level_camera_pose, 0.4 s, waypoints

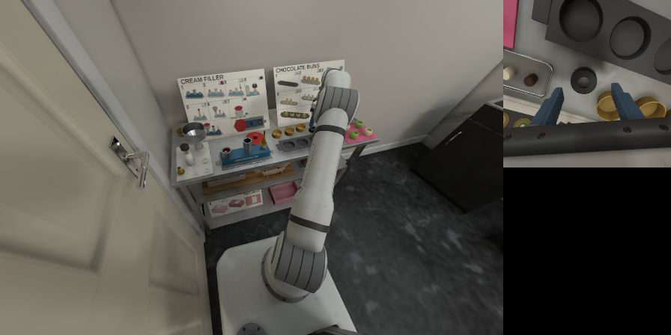R 342 530 759, -1 100 0, -75 -1 -66, 66. Camera 593, 0 77 64, 100 0 0
R585632440499600500425499434066

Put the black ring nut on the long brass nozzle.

R586644441500600500425500434066
